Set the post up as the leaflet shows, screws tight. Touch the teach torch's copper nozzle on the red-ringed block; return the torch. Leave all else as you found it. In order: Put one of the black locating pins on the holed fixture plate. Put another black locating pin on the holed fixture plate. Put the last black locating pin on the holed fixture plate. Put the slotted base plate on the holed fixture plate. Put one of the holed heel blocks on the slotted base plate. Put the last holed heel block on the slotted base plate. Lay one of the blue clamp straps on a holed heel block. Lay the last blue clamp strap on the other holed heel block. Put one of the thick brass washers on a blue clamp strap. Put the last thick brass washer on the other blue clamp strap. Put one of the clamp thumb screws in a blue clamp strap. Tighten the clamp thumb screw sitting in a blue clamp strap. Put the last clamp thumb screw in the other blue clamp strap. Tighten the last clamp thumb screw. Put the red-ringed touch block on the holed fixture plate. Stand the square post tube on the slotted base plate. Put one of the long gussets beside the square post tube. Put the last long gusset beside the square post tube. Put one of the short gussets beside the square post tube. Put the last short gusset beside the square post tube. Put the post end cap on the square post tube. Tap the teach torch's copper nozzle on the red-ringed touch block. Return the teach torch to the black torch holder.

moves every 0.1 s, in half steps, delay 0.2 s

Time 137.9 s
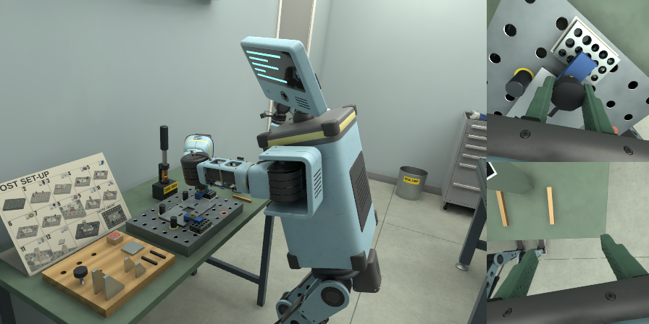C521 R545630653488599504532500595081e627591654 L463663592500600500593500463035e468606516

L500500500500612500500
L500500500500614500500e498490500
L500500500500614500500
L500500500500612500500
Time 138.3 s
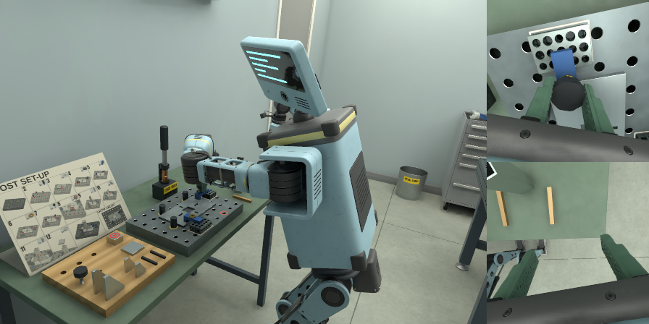C521 R545630653488599504532500595081e627591654 L463663592500600500532500405035e468605516

L500500500500612500500
L500500500500612500500e498492500
L500500500500614500500
L500500500500606500510
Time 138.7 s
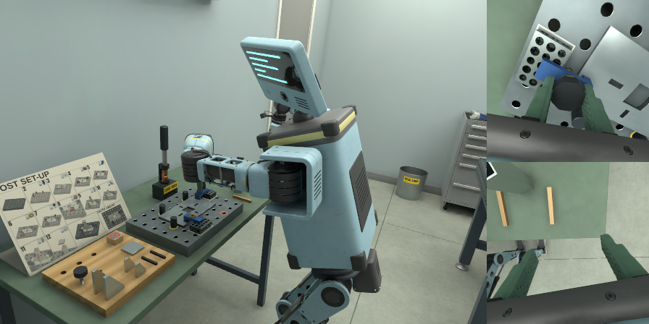C521 R545630653488599504532500595081e627591654 L463663592500600500460500409035e468604516

L500500500500566500500
L500502500500522500500
hold
L500500500500492500500
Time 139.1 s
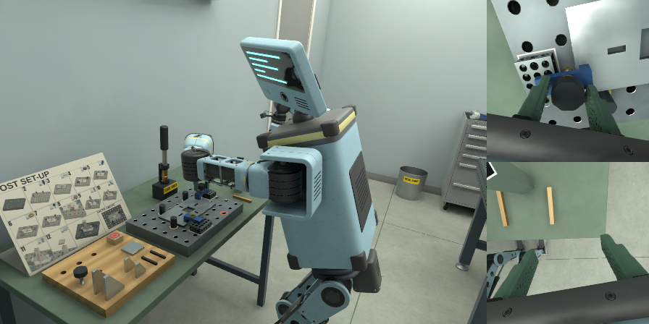C521 R545630653488599504532500595081e627591654 L463663592500600500420499440045e467604516

L500500500500454500500e500496498
L500500500500414500500
L500500500500398500500
L500500500500394500500
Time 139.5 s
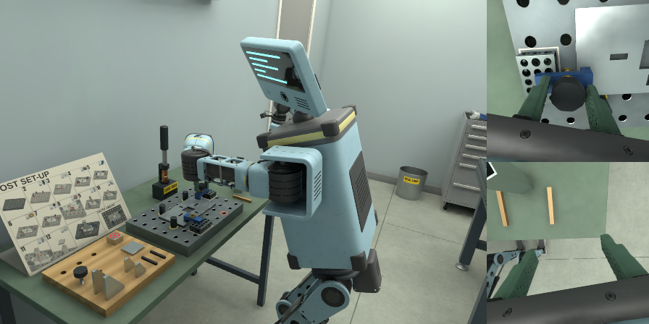C521 R545630653488599504532500595081e627591654 L463663592500600500453500412045e468604516

L500500500500394500500e498500498
L500500500500394500500
L500500500500394500500
L500500500500392500500
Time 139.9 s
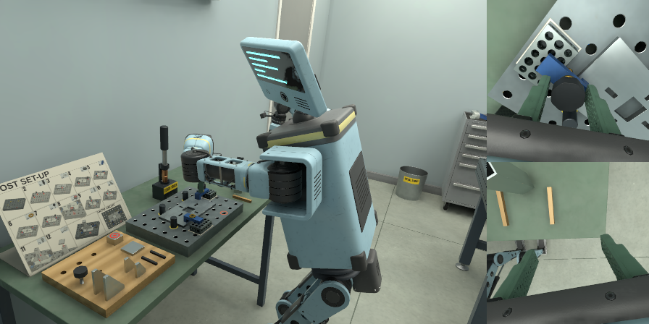C521 R545630653488599504532500595081e627591654 L463663592500600500521500402045e467605516

L500500500500394500500e500502498
L500498500500394500500
L500500500500394500500
L500502500500394500500
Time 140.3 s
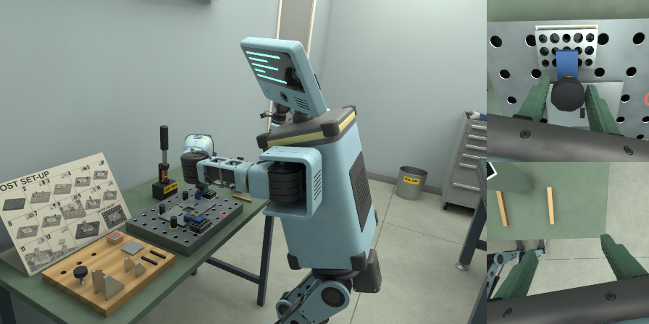C521 R545630653488599504532500595081e627591654 L463663592500600500586500448045e468606516

L500500500500394500500e502502500
L500498500500394500500
L500500500500394500500
L500502500500394500500
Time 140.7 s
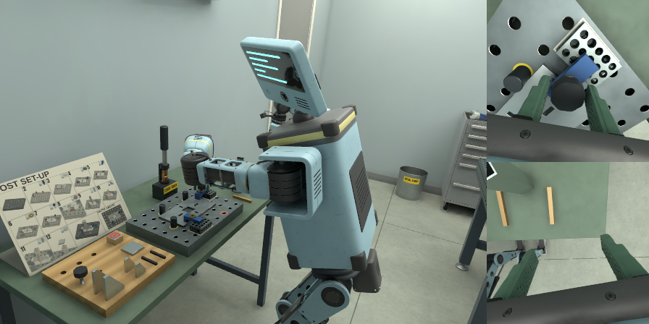C521 R545630653488599504532500595081e627591654 L463663592500600500593500536045e468607516

L500500500500394500500e500504500
L500500500500394500500
L500500500500394500500
L502500500500394500500e502506500
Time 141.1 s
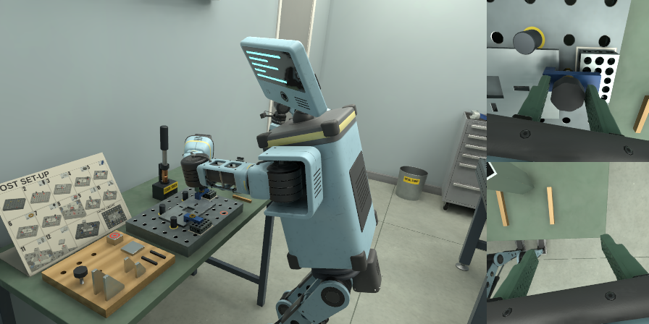C521 R545630653488599504532500595081e627591654 L463663592499600500548500588045e468609516

L500500500500394500500
L500500500502394500500
L500500500500394500500
L500500500500402500500e502504500
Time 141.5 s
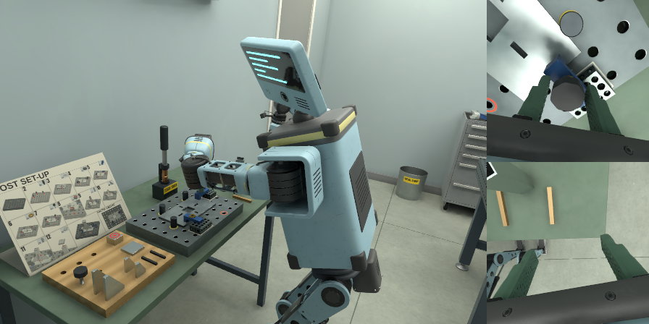C521 R545630653488599504532500595081e627591654 L463663592499600500460500591045e469611516

L500500500500438500500
hold
L500500500
hold
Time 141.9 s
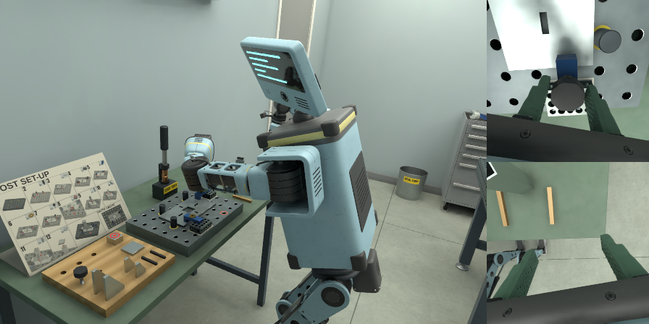C521 R545630653488599504532500595081e627591654 L463663592500600500429500570045e469612516

L500500500500500500460
L500500500500500500460
L500500500500500500460
hold
L500500500500506500500
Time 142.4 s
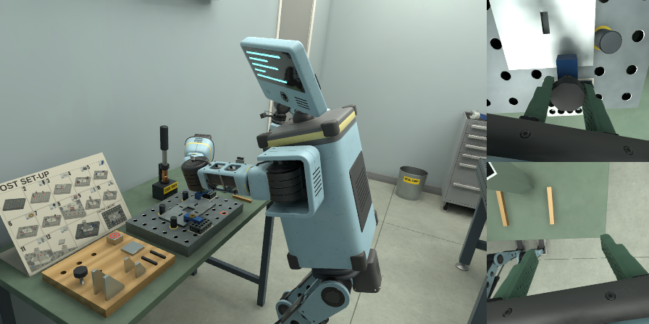C521 R545630653488599504532500595081e627591654 L463663592500600500429500570035e469612516

L500500500500540500500
L500500500500576500500
L500502500500596500500
L500502500500604500500
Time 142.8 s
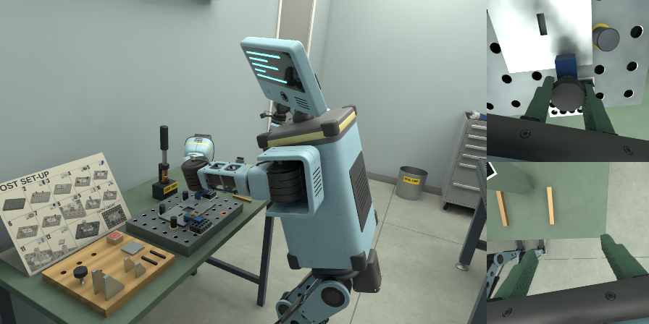C521 R545630653488599504532500595081e627591654 L463663592500600500453500588035e469611516

L500502500500606500500e496486499
L500502500500606500500
L500502500500606500500
L500502500500608500500
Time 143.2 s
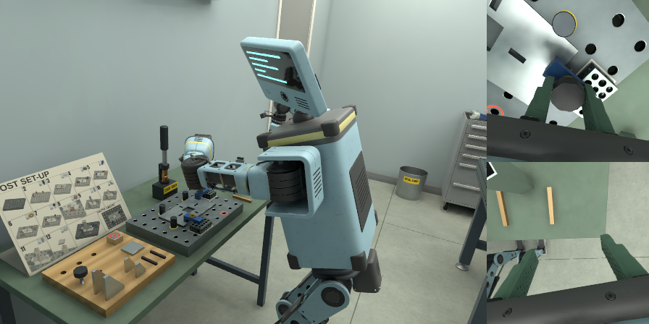C521 R545630653488599504532500595081e627591654 L463663592500600500520500598035e469609516

L500502500500608500500
L500502500500606500500e496488499
L500502498500606500500
L500502498500606500500
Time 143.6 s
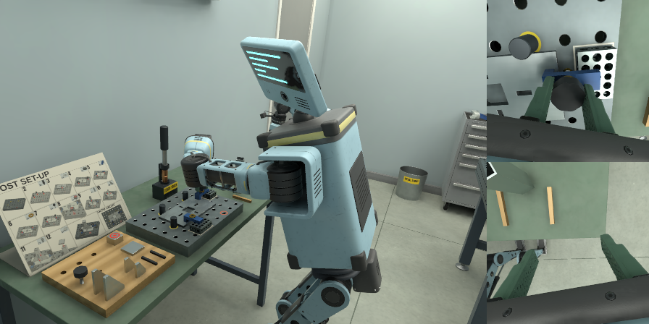C521 R545630653488599504532500595081e627591654 L463663592500600500585500553035e468608516

L500502498500606500500
L500502498500608500500
L500502498500608500500e500490502
L500502498500606500500
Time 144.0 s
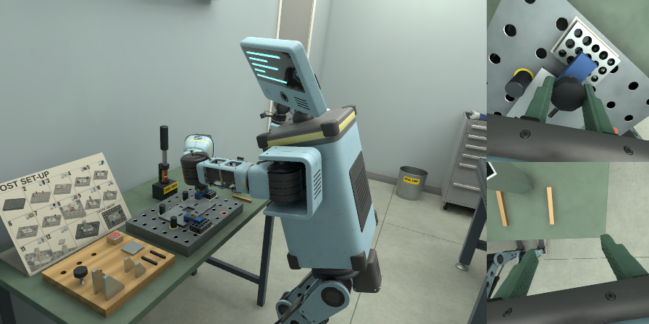C521 R545630653488599504532500595081e627591654 L463663592500600500597500474035e468607515

L500502498500606500500
L500502498500606500500
L500502500500606500500e498492500
L500502500500608500500
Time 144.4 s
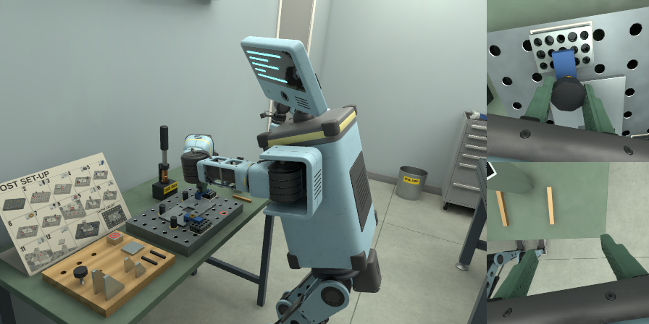C521 R545631653488599504532500595081e627591654 L463663592500600500539500408035e468606516

L498502500500608500500
L498502500500608500500
L500502500500606500500
L500502500500598500510e498492500
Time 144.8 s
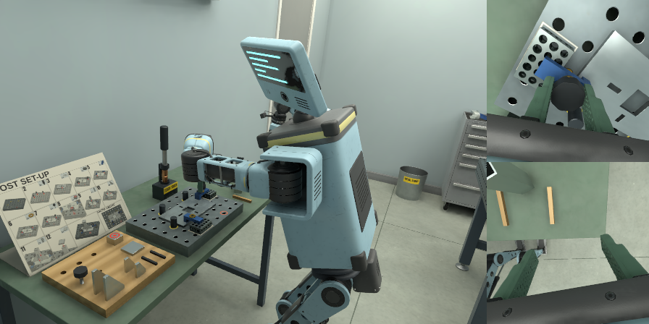C521 R545630653488599504532500595081e627591654 L463663592500600500459500409035e468604516

L500502500500562500500
hold
hold
L498498500500492500500
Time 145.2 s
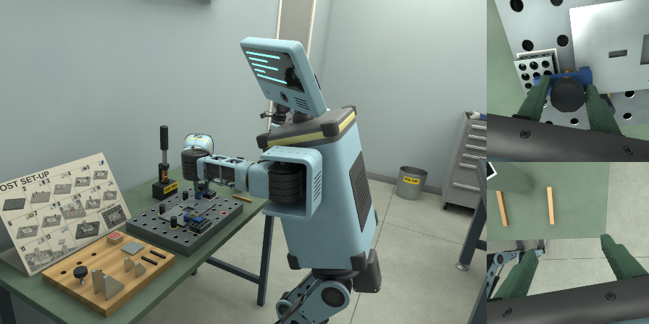C521 R545630653488599504532500595081e627591654 L463664592500600500422500438045e467604516

L498500500500454500500
L500500500500414500500
L500500500500398500500
L500500500500396500500e500500500
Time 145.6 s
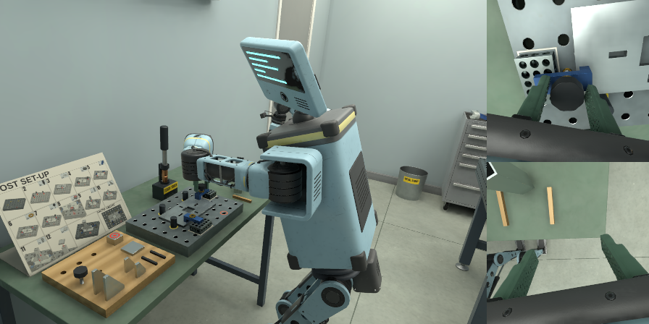C521 R545630653488599504532500595081e627591654 L463663592500600500439500421045e467604516

L500502500500394500500
L500500500500392500500
L502502498500392500500
L500500500500394502500e502500500
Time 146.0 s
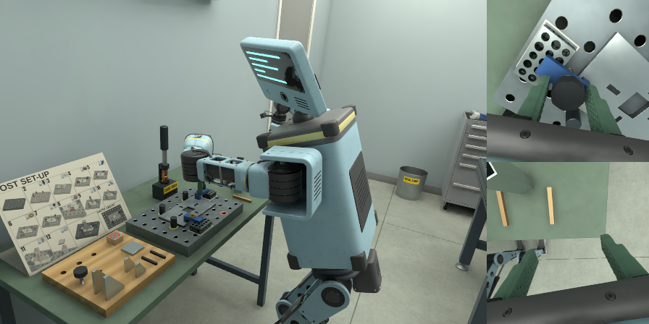C521 R545630653488599504532500595081e627591654 L463663592500600500524500403045e467605516

L500500500500394500500
L500498500500394500500
L500502500500394500500
L500500502500394500500e502502502
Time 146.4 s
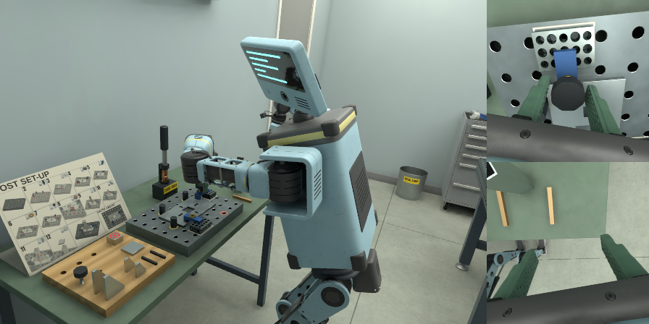C521 R545630653488599504532500595081e627591654 L463663592499600500587501451045e468606515

L500500500500394500500
L500498500500394500500
L500500500500394498500
L500500500500394500500e500504500
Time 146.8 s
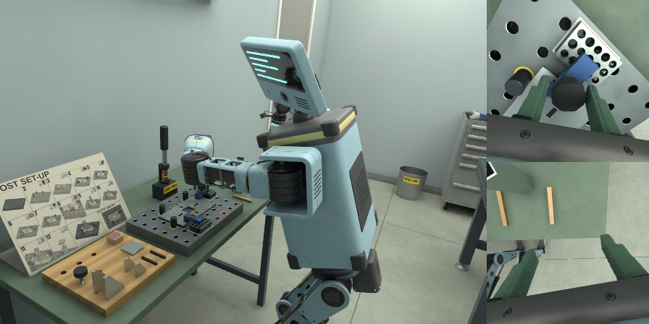C521 R545630653488599504532500595081e627591654 L463663592499600500596501529045e468608516

L500502500500394500500
L502500500500394500500
L500500500500394500500e502506498
L500500500500394500500
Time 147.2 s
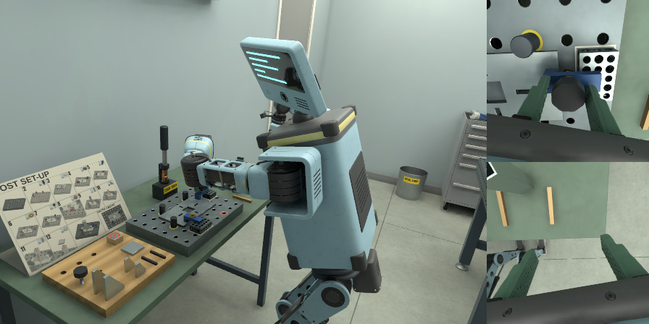C521 R545630653488599504532500595081e627591654 L463663592500600500553500585045e468609516

L500500500500394500500
L500500500500396500500e502508498
L500500500500394500500
L500500500500400500460
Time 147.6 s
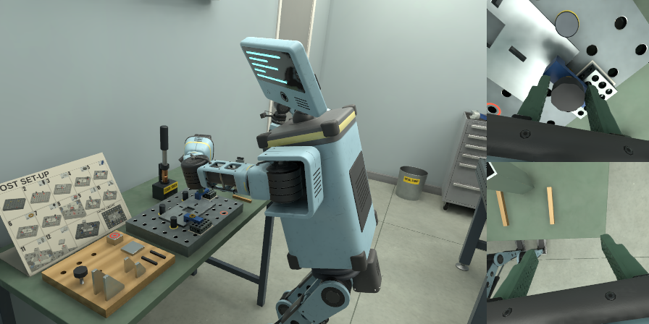C521 R545630653488599504532500595081e627591654 L463663592500600500476500597045e469611516

L502502500500438500460
L500500500500480502460
L500500500500498500490
L500500500502508500490
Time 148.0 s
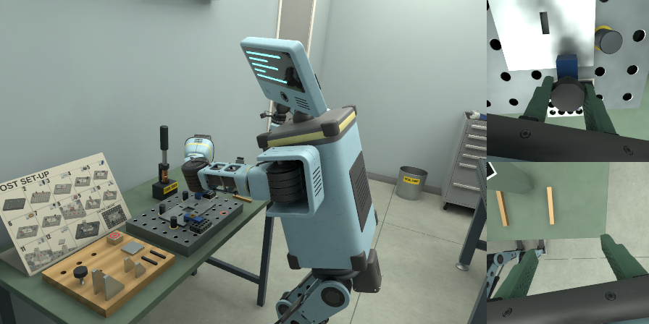C521 R545630653488599504532500595081e627591654 L463664592500600500427500568036e470613516

L500500500500546500490e496490497
L500500500500586500500
L500500500500602500500
L500500500500604500500
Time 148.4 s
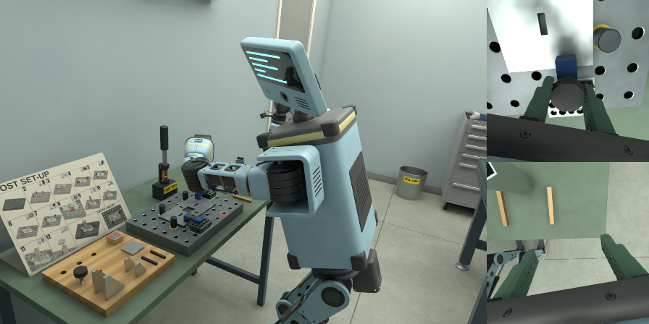C521 R545630653488599504532500595081e627591654 L463664592500600500454500589036e469611516

L500500500500606500500e496486499
L500500500500606500500
L500500500500606500500
L500500500500608500500
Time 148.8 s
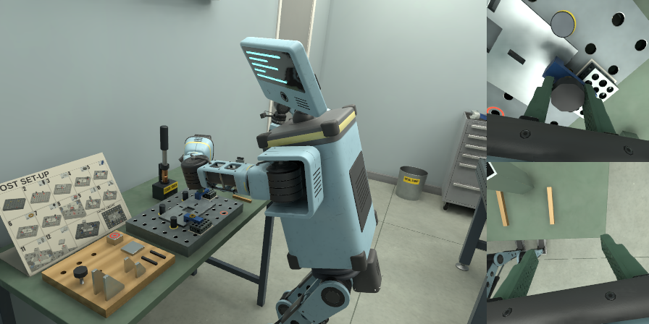C521 R545630653488599504532500595081e627591654 L463664592500600500531500595036e468609516

L500500500500606500500e498490500
L500500498500606500500
L500500498500606500500
L500500498500606500500
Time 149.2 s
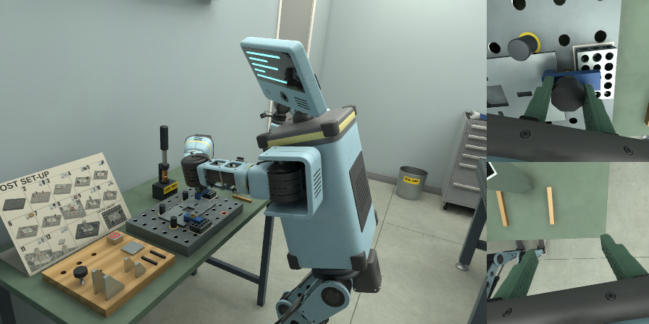C521 R545630653488599504532500595081e627591654 L463664592500600500591500542036e468608516

L500500498500606500500e498490500
L500500498500606500500
L500500498500606500500
L500500498500606500500
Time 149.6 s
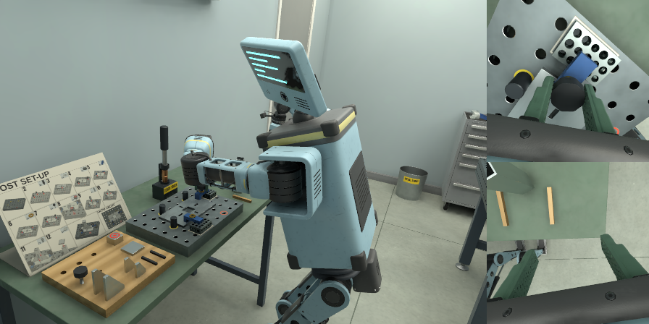C521 R545630653488599504532500595081e627591654 L463664592500600500593500464036e468606516

L500500498500606500500e498492500
L500500498500608500500
L498500498500606500500
L498500500500606500500
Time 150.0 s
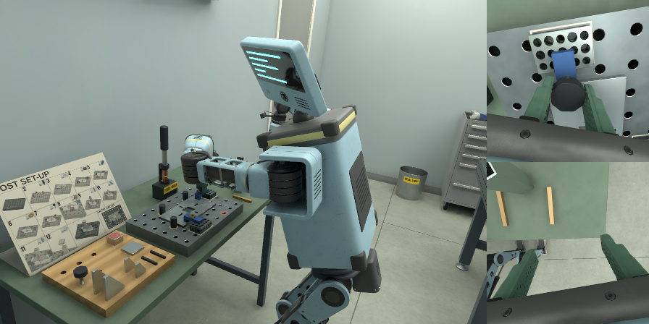C521 R545630653488599504532500595081e627591654 L463664592500600500538500408036e468605516

L498500500500608500500e498492500
L498500500500606500500
L500500500500606500500
L500500500500598500500
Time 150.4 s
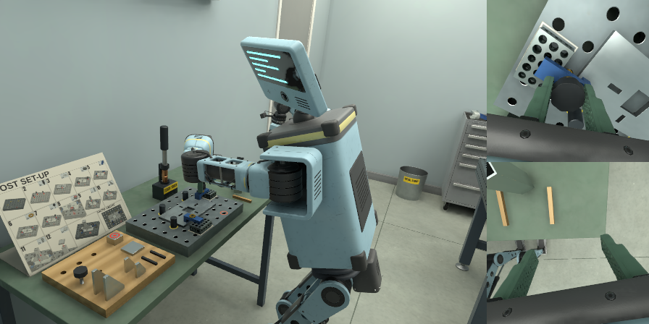C521 R545630653488599504532500595081e627591654 L463664592500600500459500409036e468604516

L500500500500562500500
hold
hold
L500500500500500500500
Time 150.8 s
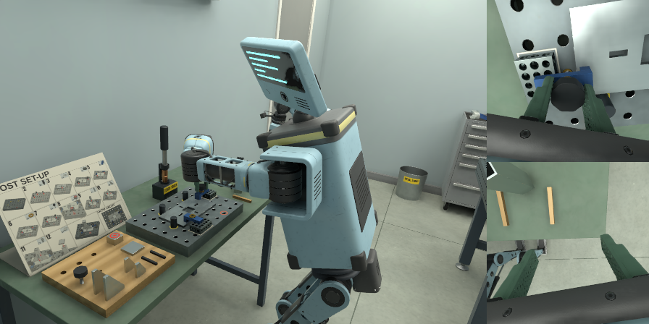C521 R545630653488599504532500595081e627591654 L463664592500600500422500437036e467604516

L500500500500500500510
L500500500500500500509
hold
hold
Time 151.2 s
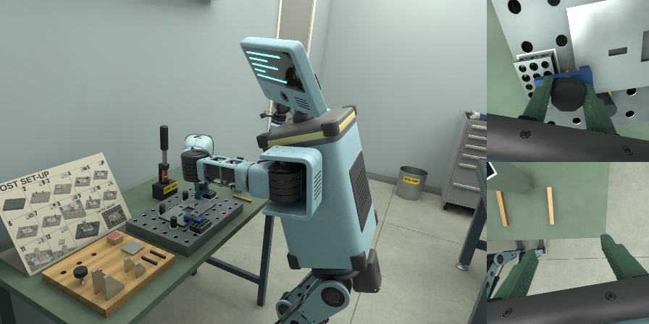C521 R545630653488599504532500595081e627591654 L463664592500600500422500438045e467604516

L500500500500494500500
L500500500500460500500e500494500
L500500500500422500500
L500500500500400500500
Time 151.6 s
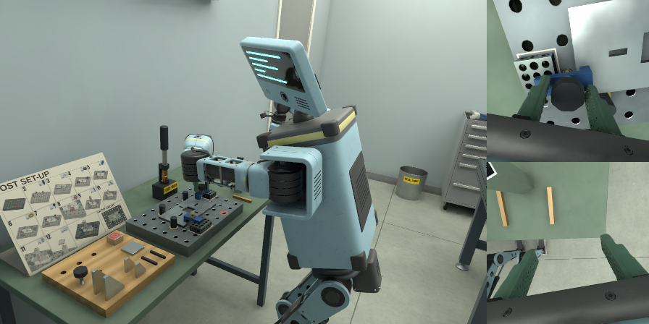C521 R545630653488599504532500595081e627591654 L463664592500600500431500428045e467604516

L500500500500392500500
L500500500500390500500e500500500
L500500500500390500500
L498498500500390500500
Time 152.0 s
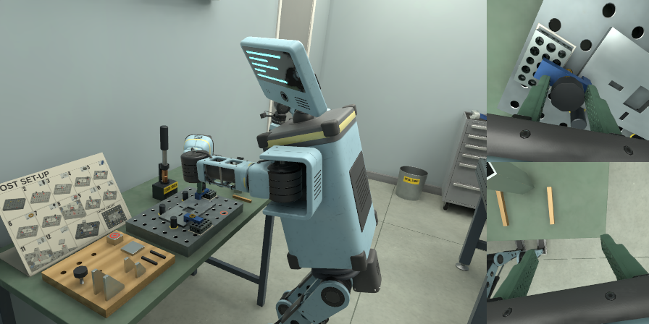C521 R545630653488599504532500595081e627591654 L463664592500600500503500400045e468605516

L500500500500388500500
L500500500500388500500e500502500
L500500500500390500500
L500500500500390500500
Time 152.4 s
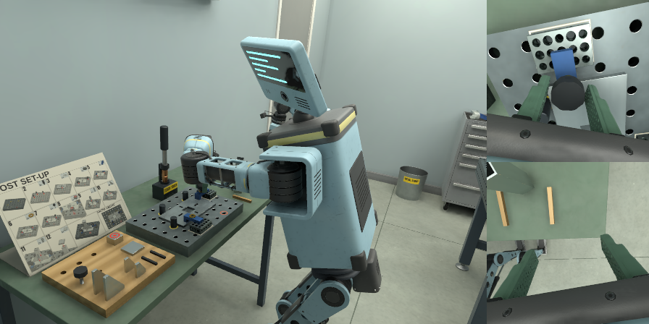C521 R545630653488599504532500595081e627591654 L463664592499600500583501444045e468606515

L500500500500390500500e502504500
L500500500500390500500
L500500500500390500500
L502502500500390498500e500506500
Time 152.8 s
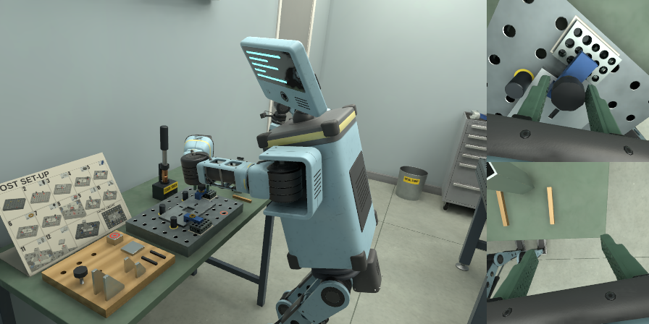C521 R545630653488599504532500595081e627591654 L463664592499600500597501524045e468607516

L500500502500390500500
L500500500500390500500
L502500500500390500500
L500500500500390500500e500506498
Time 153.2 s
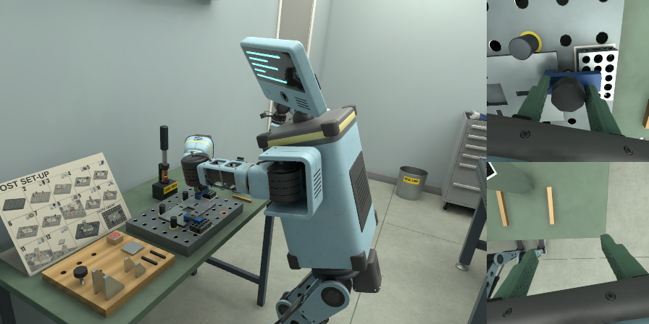C521 R545630653488599504532500595081e627591654 L463664592500600500556500583045e468609516

L500500500502398500460
L498498500500436500460
L500500500500476500460
L500500500500496500490
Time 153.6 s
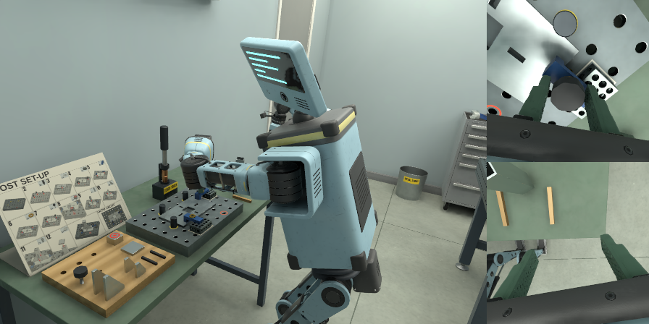C521 R545630653488599504532500595081e627591654 L463664592500600500488500599035e469610516

L500500500500508500490
L500500500500550500490
L500500500500592500500
L500500500500610500500e498486500
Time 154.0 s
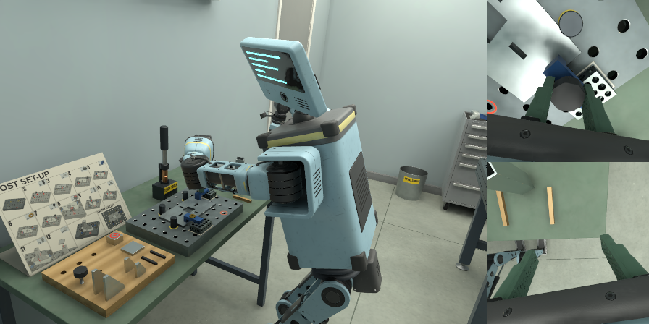C521 R545630653488599504532500595081e627591654 L463664592500600500514500599034e469610516

L500500500500614500500
L500500500500614500500
L500500500500614500500
L500500500500616500500e498490500
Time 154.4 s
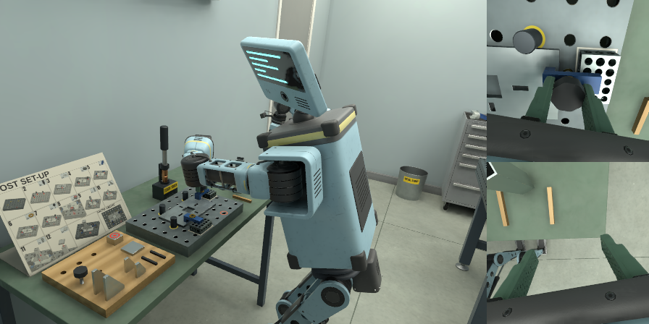C521 R545630653488599504532500595081e627591654 L463664592500600500584500554034e468608516

L500500500500614500500
L500500500500614500500
L500500500500614500500
L500500500500616500500e498490500
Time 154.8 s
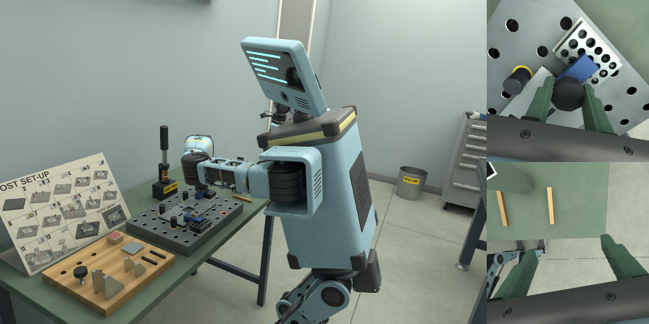C521 R545630653488599504532500595081e627591654 L463664592500600500598500481034e468607516

L500500500500616500500
L500500500500614500500
L500500500500614500500
L500500500500614500500e498490500
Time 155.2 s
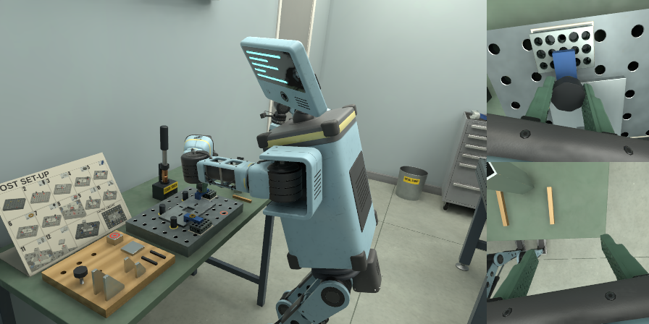C521 R545630653488599504532500595081e627591654 L463664592500600500549500413034e468606516

L500500500500612500500
L500500500500598500500
L500500500500580500500
L500500500500566500500
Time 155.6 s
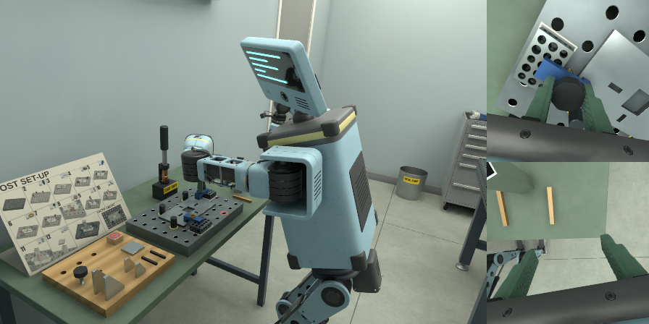C521 R545630653488599504532500595081e627591654 L463664592500600500464500407034e468605516

L500500500500556500500
L500500500500544500500
L500500500500532500500e498492500
L500500500500520500500
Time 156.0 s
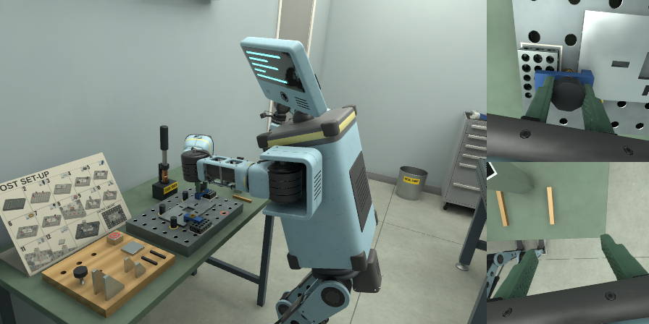C521 R545630653488599504532500595081e627591654 L463664592500600500433500426034e468605516

L500500500500492500500
hold
hold
hold
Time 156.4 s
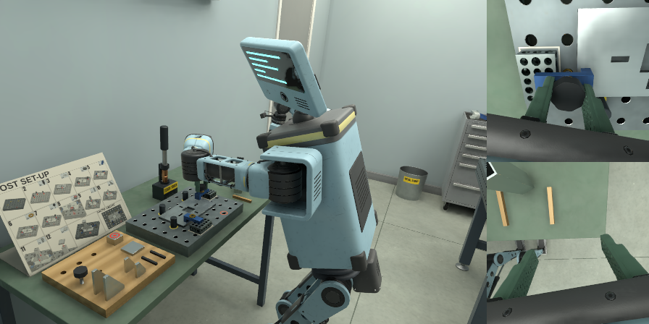C521 R545630653488599504532500595081e627591654 L463664592500600500433500425034e467604516

hold
L500500500500498500512
hold
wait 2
L500488500
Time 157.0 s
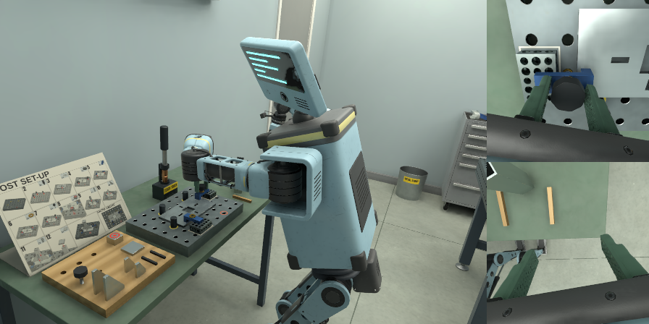C521 R545630653488599504532500595081e627591654 L463664592500600500434500425046e467604516

L500462500500498500500
L495438491500486500500
L487430474500468500500
L474442452500454500500
